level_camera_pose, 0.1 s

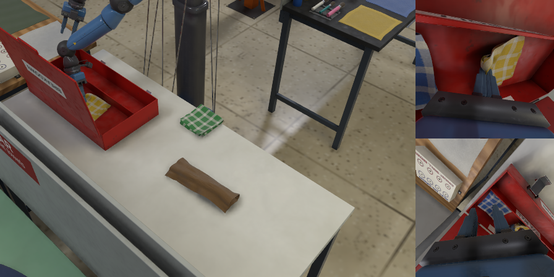R -595 1095 1693, -39 88 -25, 89 43 12, 35. L -513 1272 1437, 21 89 -40, 67 -43 -61, 3. Base. Camera 1305, 2 72 69, 100 -3 0
R351774673461588475589543512035 L372818609521589460567457439003 B500500500

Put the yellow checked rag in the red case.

L372818609519590461568459438017
